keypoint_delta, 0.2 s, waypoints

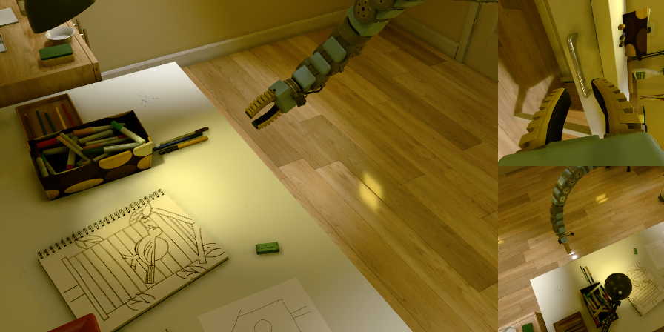R 5 887 1221, -79 42 -44, -37 -91 -20, 36. Camera 947, 0 66 75, 100 1 0

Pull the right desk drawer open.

R500516501498496499501504501
